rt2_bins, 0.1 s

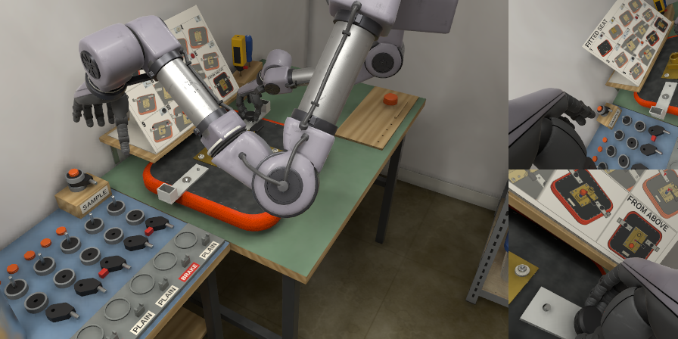R 422 -299 81, -1 0 -100, 93 -36 -1, 31, tips 16 21 124, 22 67 125, 5 68 125, -12 43 56, -28 40 51. L 475 325 405, 6 7 -100, -74 67 0, 96, tips 15 12 123, 26 -105 124, 5 -106 125, -16 -106 122, -40 -102 103. Base. Camera -11 948 893, 25 -74 -62, -95 -30 -3

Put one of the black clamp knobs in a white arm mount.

0 128 128 128 129 128 90 211 128 128 128 128 128 128 128 128 128 128 128 128 128 128 128 128 128 128 128 128 128 0 128 128 128 128 128 128 128 128 128 128 128 128 128 128 128 128 128 128
